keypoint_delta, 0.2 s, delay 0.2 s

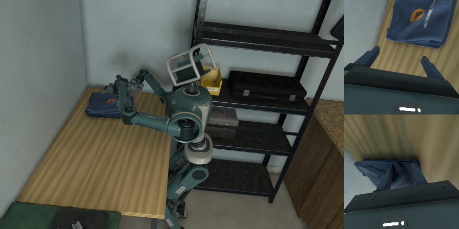R -232 1158 2003, -49 86 -15, 87 49 -4, 49. L -319 982 1636, -43 78 46, 89 44 8, 110. Base. Camera 2025, 5 55 83, 100 -9 0

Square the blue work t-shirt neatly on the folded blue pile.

R501501497513508500487493501 L500500500504502501496498500 B500500500
